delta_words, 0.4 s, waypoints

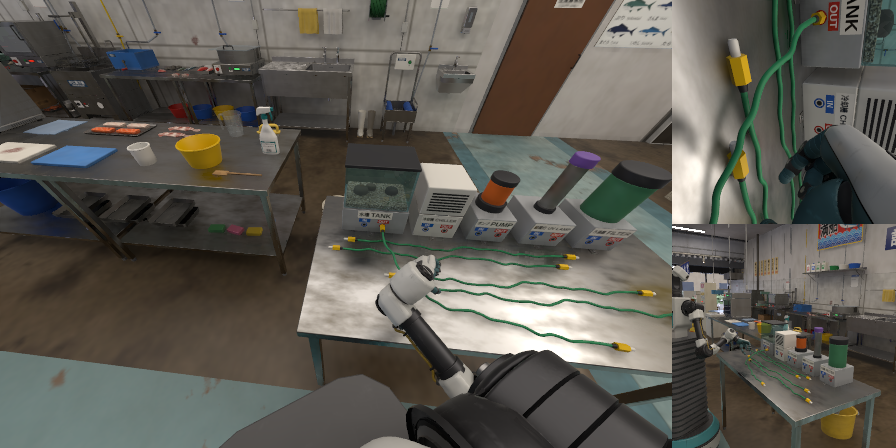R 297 586 361, 72 69 -4, -5 10 99, 22, tips 15 21 124, 15 73 125, 6 43 74, -10 41 66, -22 39 60. Base. Head -24 42. Camera 659, 1 69 72, 100 -1 0

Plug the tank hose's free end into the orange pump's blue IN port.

R right 8 down 5 near 13 tipnear 6 ccw 6 tipright 5 open 1t500500500i500500500m500500500r500500500l500500500 B500500500 E500500
